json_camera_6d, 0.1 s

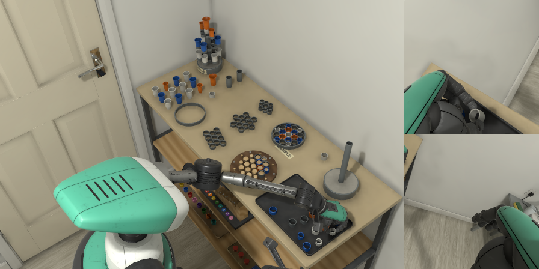R 277 416 1153, 8 70 71, 97 -22 11, 96, tips 15 -12 123, 21 106 124, 4 106 125, -13 107 122, -28 104 102. L 445 323 1548, 11 69 71, -99 13 3, 8, tips 14 -29 124, 16 -60 125, 6 -44 71, -10 -40 62, -21 -39 57. Base. Camera 1395, -8 -70 -71
{"right": {"position": [0.277, 0.416, 1.153], "rotation": [-0.230, -0.683, 0.693, 0.970, -0.218, 0.107], "gripper": 0.096, "thumb": [0.015, -0.012, 0.123], "index": [0.021, 0.106, 0.124], "middle": [0.004, 0.106, 0.125], "ring": [-0.013, 0.107, 0.122], "little": [-0.028, 0.104, 0.102]}, "left": {"position": [0.445, 0.323, 1.548], "rotation": [0.071, 0.708, -0.703, -0.991, 0.128, 0.029], "gripper": 0.008, "thumb": [0.014, -0.029, 0.124], "index": [0.016, -0.060, 0.125], "middle": [0.006, -0.044, 0.071], "ring": [-0.010, -0.040, 0.062], "little": [-0.021, -0.039, 0.057]}, "base": [0.000, 0.000, 0.000]}

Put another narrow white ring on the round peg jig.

{"right": {"position": [0.277, 0.415, 1.153], "rotation": [-0.231, -0.683, 0.693, 0.970, -0.219, 0.107], "gripper": 0.096, "thumb": [0.015, -0.012, 0.123], "index": [0.021, 0.106, 0.124], "middle": [0.004, 0.106, 0.125], "ring": [-0.013, 0.107, 0.122], "little": [-0.028, 0.104, 0.102]}, "left": {"position": [0.440, 0.307, 1.535], "rotation": [0.075, 0.708, -0.703, -0.991, 0.131, 0.026], "gripper": 0.000, "thumb": [0.015, -0.036, 0.123], "index": [0.016, -0.054, 0.123], "middle": [0.006, -0.043, 0.068], "ring": [-0.010, -0.040, 0.060], "little": [-0.021, -0.039, 0.054]}, "base": [0.000, 0.000, 0.000]}
